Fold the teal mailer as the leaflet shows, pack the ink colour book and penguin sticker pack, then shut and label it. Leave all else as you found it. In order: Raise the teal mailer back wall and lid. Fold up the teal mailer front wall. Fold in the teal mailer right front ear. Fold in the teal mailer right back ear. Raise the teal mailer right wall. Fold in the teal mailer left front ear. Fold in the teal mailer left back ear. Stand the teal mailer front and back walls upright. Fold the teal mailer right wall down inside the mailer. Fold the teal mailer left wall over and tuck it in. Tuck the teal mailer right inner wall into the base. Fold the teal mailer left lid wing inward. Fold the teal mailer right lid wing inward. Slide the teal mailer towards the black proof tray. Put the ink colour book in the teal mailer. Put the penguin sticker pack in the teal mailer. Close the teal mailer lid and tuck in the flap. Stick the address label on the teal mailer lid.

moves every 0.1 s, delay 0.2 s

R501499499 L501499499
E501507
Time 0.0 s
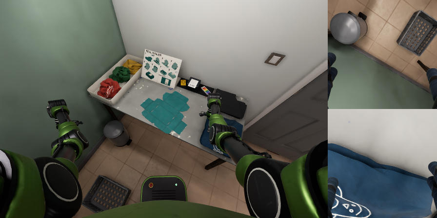C557 R589723363500600500498500600126t500425646i512574647m488574647e571637301 L347705335500600500502500400126t500575645i512426647m488426647e404632289 E499556

E503522
E505535
E505535
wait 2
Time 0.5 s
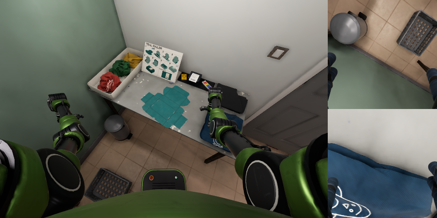C560 R590722363500600500499500600126t500425646i512574647m488574647e572636301 L348704338500600500501500400126t500575645i512426647m488426647e405631292 E499560

hold
hold
hold
hold
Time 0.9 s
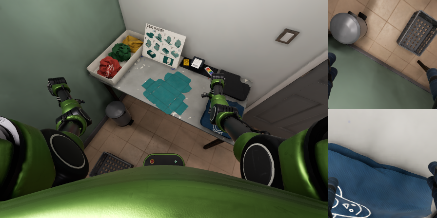C565 R592720363500600500500500600126t500425646i512574647m488574647e573634302 L350703341500600500500500400126t500575645i512426647m488426647e405629294 E500565

R497500500501498501500t500501500i500499500m500499500 L504501500501502500500t500499500i500501500m500501500
R481501506503489503500t500509500i500491500m500491500 L522511509504512497500t500491500i500509500m500509500
R464502514505479506500t500512500i500488500m500488500 L543522518508524494500t500488500i500512500m500512500
R453503516506473508500t500511500i500489500m500489500 L558528524511531493500t500489500i500511500m500511500
R454505513508472508500t500510499i500490499m500490499 L564527523513533494500t500489500i500511500m500511500
R459508504510473506500t500511500i500489500m500489500 L568522520514532495500t500489500i500511500m500511500
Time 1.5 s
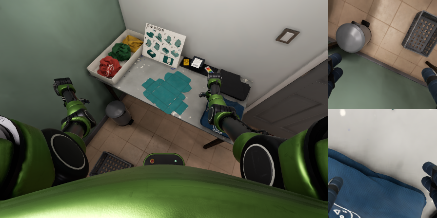C565 R587721366497600502490498599116t500433646i512566647m488566647e570635302 L356706344503600503488504401117t500568646i512434647m488434647e409632293 E500565

R464510495512473505500t500511500i500489500m500489500 L573518516515531496500t500489500i500511500m500511500
R466509486515473504500t500512500i500488500m500488500 L579514513516531497500t500489500i500511500m500511500
R465507478517471503500t500511500i500489500m500489500 L582513512517532497500t500489500i500511500m500511500
R462505472519469502500t500511500i500489500m500489500 L582513512518532497500t500489500i500511500m500511500
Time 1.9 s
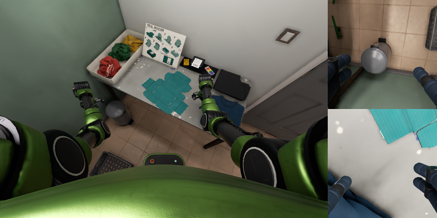C565 R570724368486598511456484588088t500447646i512552647m488552647e564639296 L382715352515597517449522417088t500553646i512448647m488448647e424643284 E500565

R459503468520467502500t500511500i500488500m500488500 L580513512518531497500t500489500i500511500m500511500
R458502468520467502500t500512500i500488500m500488500 L578513512518530497500t500489500i500512500m500512500
R458502469520468503500t500503500i500498500m500498500 L578513512518530497500t500499500i500501500m500501500
R459501470520468503500t500511498i500491499m500491499 L578513512518530497500t500492498i500506499m500506499
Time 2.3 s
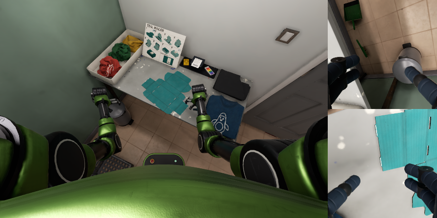C565 R556726360477594526428466561061t500460646i512538647m488538647e558650275 L409720357526592529424538447062t500540646i512461647m488461647e437651272 E500565

R460501471520469503500t500502499i500498499m500498499 L577513512518530498500t500496500i500504500m500504500
R461500471519469502500t500512497i500490498m500490498 L572511511518528498500t500493499i500506499m500506499
R463501473518471502500t500500501i500499500m500499500 L566510509516525498500t500484497i500513498m500513498
R467502476516475502500t500506500i500495500m500495500 L554508507513521498500t500497500i500503500m500503500
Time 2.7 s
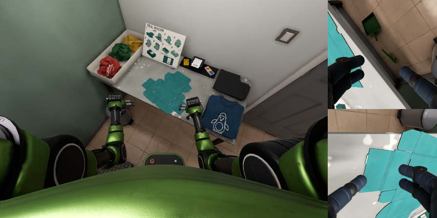C565 R542726351463586535414454521046t500468645i512531646m488531646e557655252 L436724362540585535413547486049t500533645i512467647m488467647e444654262 E500565

R474503481512480502500t500496501i500502501m500502501 L540507507510516498500t500502501i500499501m500499501
R485503490t500497501 L520504505506508499500
R496502498502497501500 L504502503502502499500
R501502502 L496500501t500502500i500499500m500499500
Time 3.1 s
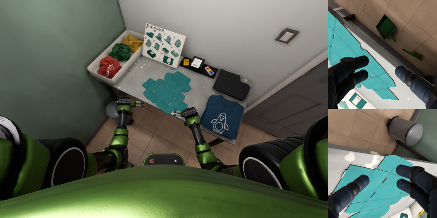C565 R531727343451579537413452487040t500471645i512528646m488528646e559655239 L454727365550579536414549514040t500529645i512471647m488471647e447654259 E500565

L496499500499498500500
R501500500
hold
hold
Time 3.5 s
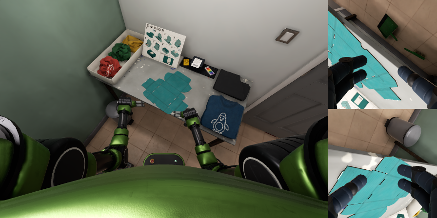C565 R530727344450578537414451487045t500468646i512530646m488530646e560655238 L454727365550578536414549514044t500532645i512470647m488470647e447654259 E500565

hold
L500500499
hold
R500499499 L500500498
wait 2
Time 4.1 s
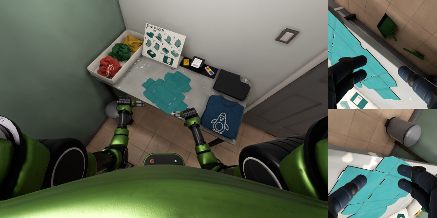C565 R531727344450578537414451487045t500468646i512530646m488530646e560655238 L454727365550579536414549513045t500532645i512470647m488470647e447654259 E500565

hold
L500498499
R500494499e500495501 L500494499e500495501
R500486499e500487501 L500486499e500487501
R500478499e500479501 L500479499e500479501
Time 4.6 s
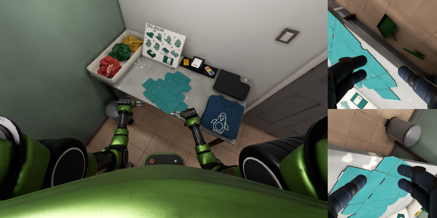C565 R531727344450578537414451487045t500468646i512530646m488530646e560655238 L454727365550579536414549513045t500532645i512470647m488470647e447654258 E500565

R500476499e500476501 L500476499e500475501
R500480499e500479501 L500480499e500479501
L500488499
hold
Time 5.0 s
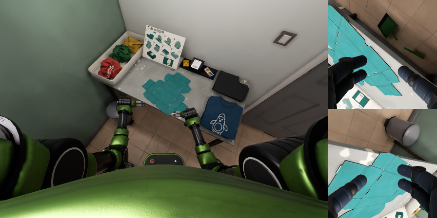C565 R530727344450578537414451487045t500468646i512530646m488530646e560655238 L454727365550579536414549513045t500532645i512470647m488470647e447654258 E500565

hold
hold
hold
hold
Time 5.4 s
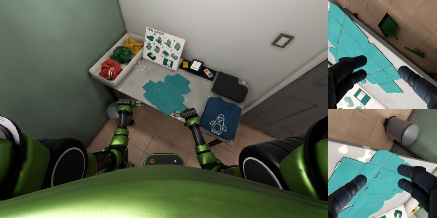C565 R530727344450578537414451487045t500468646i512530646m488530646e560655238 L454727365550579536414549513045t500532645i512470647m488470647e447654259 E500565

B501501499
B508507490
B520517477
B531526465
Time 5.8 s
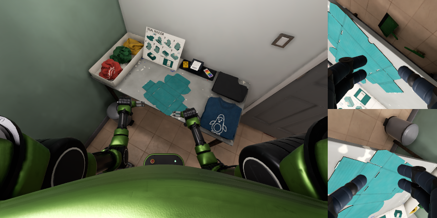C565 R530727344450578537414451487045t500468646i512530646m488530646e559655238 L454727365550579537414549513045t500532645i512470647m488470647e447654258 E500565

B534529462
B530525467
B518516480
hold
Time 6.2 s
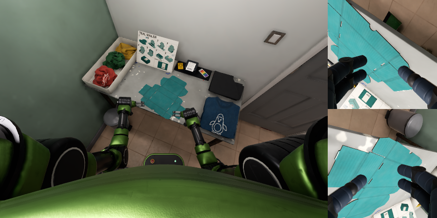C565 R530727345450578537414451487045t500468646i512530646m488530646e558655240 L453727366550579537414548513045t500532645i512470647m488470647e446654260 E500565

hold
B499499499
B501501497
B503502496
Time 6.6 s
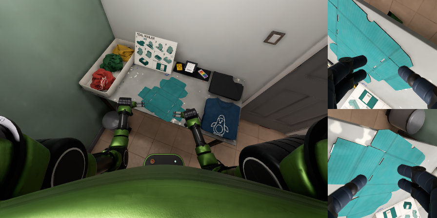C565 R531727342450578537414451487045t500468646i512530646m488530646e560655236 L455727363550579536414549513045t500532645i512470647m488470647e448654256 E500565

B504504496
R497501504 B506505495
B506505495
B506505494
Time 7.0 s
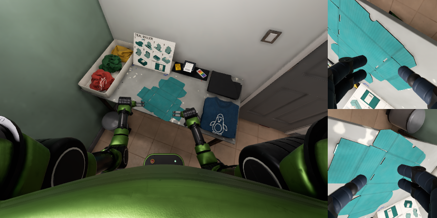C565 R530727344450578537414451487045t500468646i512530646m488530646e560655238 L454727365550579536414549513045t500532645i512470647m488470647e447654258 E500565

B505505493
B506506492
B507506492
B508507491
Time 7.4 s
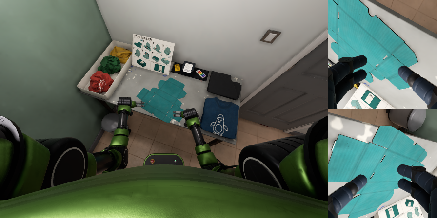C565 R530727343450578537414451487045t500468646i512530646m488530646e560655238 L454727365550579537414549513045t500532645i512470647m488470647e447654258 E500565

B508507491
B508507490
B509507490
B509507490
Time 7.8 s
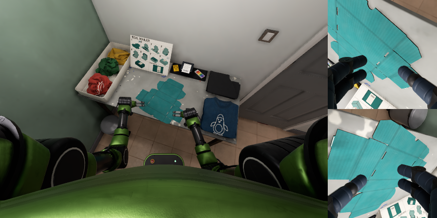C565 R531727344450578537414451487045t500468646i512530646m488530646e560655238 L454728365550579536414549513045t500532645i512470647m488470647e447654258 E500565

B508508490
B508508490
B509508490
B509507491
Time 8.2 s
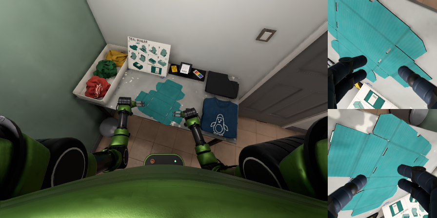C565 R530727343450578537414451487045t500468646i512530646m488530646e560655238 L454727365550579536414549513045t500532645i512470647m488470647e447654258 E500565

B508507491
B508507490
B508507490
B507506491
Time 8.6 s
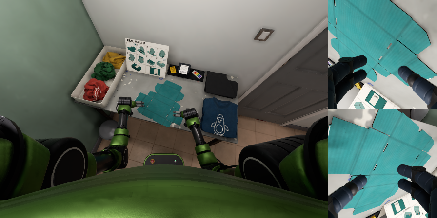C565 R531727343450578537414451487045t500468646i512530646m488530646e560655238 L454727365550579536414549513045t500532645i512470647m488470647e447654258 E500565

B507506492
B506506493
B506506493
B505505494
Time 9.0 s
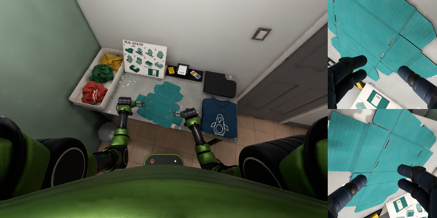C565 R531727344450578537414451487045t500468646i512530646m488530646e560655238 L454727365550579536414549513045t500532645i512470647m488470647e447654258 E500565

B505504494
B504503495
B504503496
L501499499 B503503497
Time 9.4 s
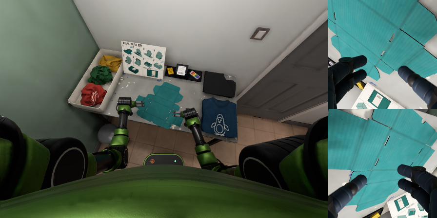C565 R531727343450578537414451487045t500468646i512530646m488530646e560655238 L454727365550579536414549513045t500532645i512470647m488470647e447654258 E500565

hold
B501501499
hold
hold
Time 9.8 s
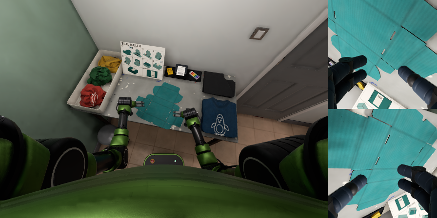C565 R531727343450578537414451487045t500468646i512530646m488530646e560655238 L454727365550579536414549513045t500532645i512470647m488470647e447654258 E500565

hold
hold
hold
hold
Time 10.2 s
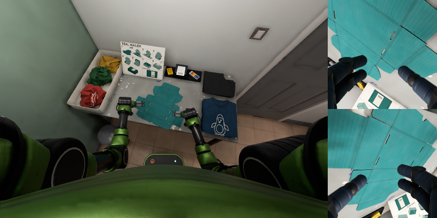C565 R531727344450578537414451487045t500468646i512530646m488530646e559655238 L454727365550579536414549513045t500532645i512470647m488470647e447654258 E500565

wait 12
B504499498
B514495492
B528490484
B539485478
B545483475
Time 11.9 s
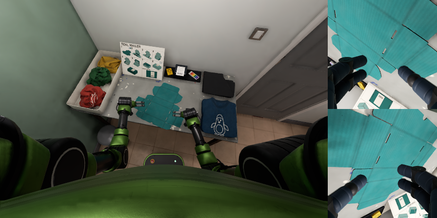C565 R531727344450578537414451487045t500468646i512530646m488530646e560655240 L454727366550579537414549513045t500532645i512470647m488470647e448654261 E500565

B544483476
B536486480
B522491487
B508500493
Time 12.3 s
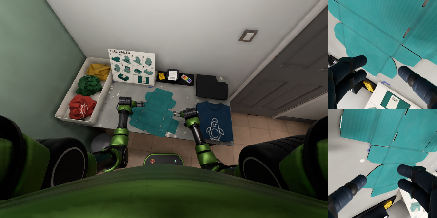C565 R531727344450578537414451487045t500468646i512530646m488530646e561655240 L454727365550579537414549513045t500532645i512470647m488470647e448654262 E500565

B500513491
B498529484
B500543475
B502550472
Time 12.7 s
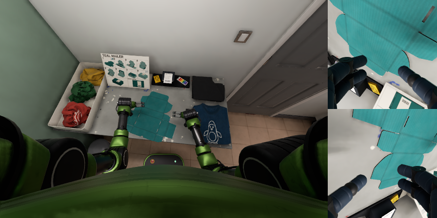C565 R529727342450578537414451487045t500468646i512530646m488530646e557655235 L452727363549579536413548513045t500532645i512470647m488470647e444654255 E500565

B503547472
B503537478
B501521487
hold
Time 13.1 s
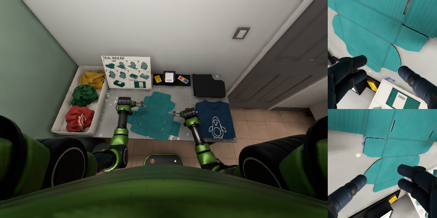C565 R531727344450579537413452487045t500468646i512530646m488530646e561655239 L454727366550578537414549513045t500532645i512470647m488470647e448654259 E500565

hold
hold
hold
hold
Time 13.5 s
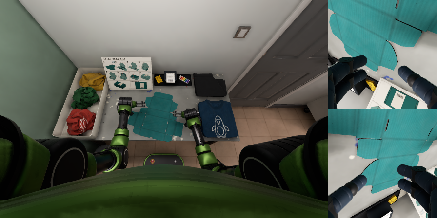C565 R532727343450578537414451487045t500468646i512530646m488530646e561655237 L456727365550579536414549513045t500532645i512470647m488470647e449654258 E500565

hold
hold
hold
hold
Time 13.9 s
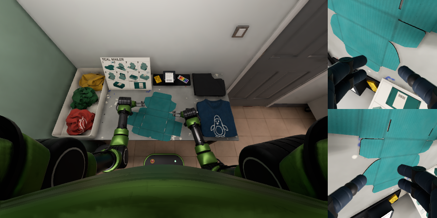C565 R530727344450578537414451487045t500468646i512530646m488530646e559655238 L454727365550579536414549513045t500532645i512470647m488470647e447654259 E500565

hold
hold
hold
R490523495 L490523496
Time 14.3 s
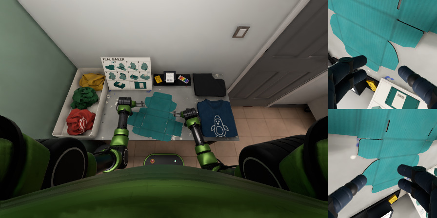C565 R531727344450578537414451487045t500468646i512530646m488530646e559655238 L454727365550579536414549513045t500532645i512470647m488470647e447654258 E500565

R482545491500501500500 L483545492500501500500
R482554490 L483554491
R488545494 L489544495
R497535497 L497534498
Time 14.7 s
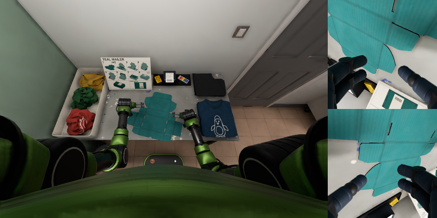C565 R528733342450579537414451487045t500468646i512530646m488530646e559655239 L452734364550579536414549513045t500532645i512470647m488470647e446654260 E500565

R501528499 L502528498
R501518497 L505518495
R497508494 L505507491
R494501488 L507501483
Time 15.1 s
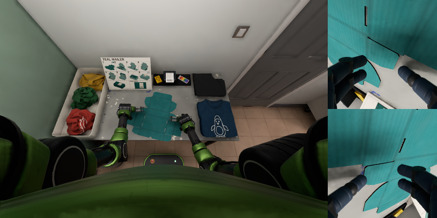C565 R526746341450578537414451488045t500468646i512530646m488530646e559655244 L449746363550578536414549514045t500532645i512470647m488470647e446653265 E500565

R495499484499500500500 L508498477t500504501
R505498483t500496501 L511498470
R517498482t500495500 L515498465500501499500t500505502
R526498478499501500500t500495500 L519499456t500504501
